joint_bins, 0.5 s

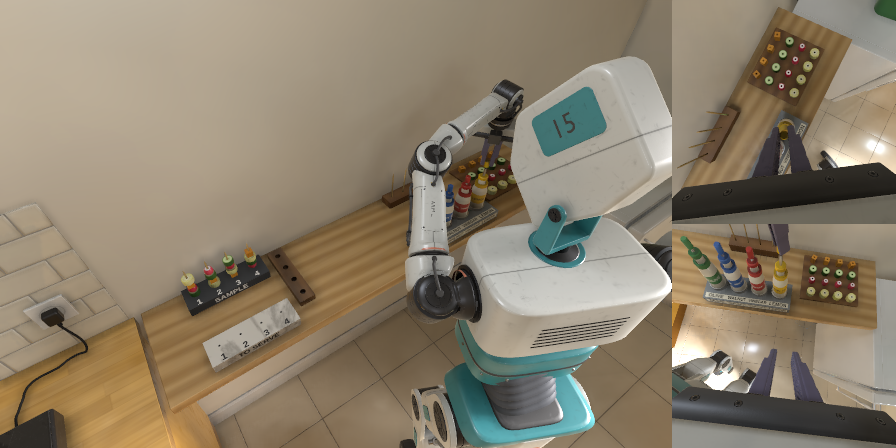R joints 137 72 -98 134 -68 89 -140, 348 -236 188, 34 15 -93, 41 -91 0, 27. L joints 114 -8 -93 50 -74 87 -151, 550 -103 188, 23 -13 -96, -50 -86 0, 15. Torso joints 360. Base. Camera -364 464 921, 70 -6 -71, -13 -99 -4

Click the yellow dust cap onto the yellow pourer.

128 128 128 128 128 128 128 53 122 130 125 135 125 122 132 0 128 128 128 128
